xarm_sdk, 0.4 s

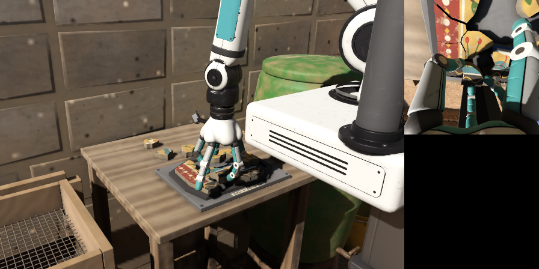R 361 110 60, 0 0 -100, -74 -67 0, 52, tips 0 -34 146, 101 -33 138, 20 28 146, -20 28 146, -101 -33 138. Base. Camera -282 618 488, 76 -53 -37, -57 -82 1
arm.set_servo_cartesian([361.0, 110.1, 59.8, 179.9, 0.0, -47.8])
arm.set_gripper_position(280)
arm.move_thumb(0.0, -33.5, 146.4)
arm.move_index(101.3, -32.8, 138.2)
arm.move_middle(19.9, 27.9, 146.3)
arm.move_ring(-20.2, 27.8, 146.5)
arm.move_little(-101.4, -32.9, 137.9)
base.move(0.0, 0.0, 0.0)

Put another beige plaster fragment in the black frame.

arm.set_servo_cartesian([363.1, 110.1, 50.2, 179.9, 0.0, -47.3])
arm.set_gripper_position(199)
arm.move_thumb(0.0, -30.3, 145.3)
arm.move_index(101.8, -33.3, 138.0)
arm.move_middle(17.5, 25.5, 145.3)
arm.move_ring(-18.0, 25.4, 145.4)
arm.move_little(-102.0, -33.2, 137.6)
